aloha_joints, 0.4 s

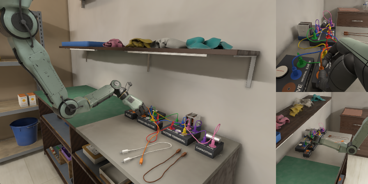R joints -9 18 88 133 84 -68, 705 -69 59, 57 -9 -81, -11 -99 4, 0, tips 21 44 128, 25 69 131, 8 54 76, -13 52 68. Torso joints 614. Base. Camera -25 -810 468, 65 72 -25, 75 -66 3
[-0.153, 0.308, 1.541, 2.326, 1.472, -1.182, 0.00, 0.021, 0.044, 0.128, 0.025, 0.069, 0.131, 0.008, 0.054, 0.076, -0.013, 0.052, 0.068, 0.614, 0.000, 0.000, 0.000]

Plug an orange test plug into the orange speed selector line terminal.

[-0.152, 0.303, 1.516, 2.325, 1.453, -1.164, 0.00, 0.025, 0.069, 0.112, 0.030, 0.044, 0.113, 0.008, 0.054, 0.075, -0.013, 0.052, 0.067, 0.614, 0.000, 0.000, 0.000]
